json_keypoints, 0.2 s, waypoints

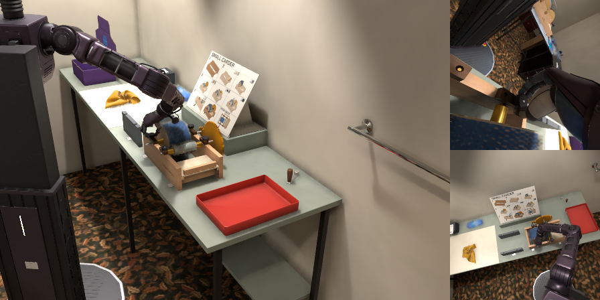R 300 -362 130, 33 10 -94, -30 95 0, 21, tips 13 23 104, 20 56 105, 5 56 105, -8 34 54, -18 33 49. Base. Camera -1387 -793 963, 88 7 -47, 8 -100 1
{"arm": {"points": [260.5, -374.0, 242.6, 305.7, -381.4, 129.8, 293.5, -342.3, 129.8], "thumb": [12.8, 22.6, 104.3], "index": [19.9, 55.7, 105.2], "middle": [4.8, 56.4, 105.4], "ring": [-7.9, 34.1, 53.9], "little": [-17.9, 32.8, 48.9]}, "base": [0.0, 0.0, 0.000]}

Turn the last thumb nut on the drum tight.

{"arm": {"points": [258.5, -358.8, 242.2, 298.9, -373.0, 129.4, 300.0, -348.3, 129.4], "thumb": [14.8, 44.6, 96.3], "index": [18.9, 45.2, 101.4], "middle": [4.3, 43.7, 100.4], "ring": [-8.0, 34.1, 52.0], "little": [-16.8, 32.8, 47.7]}, "base": [0.2, -0.1, 0.000]}
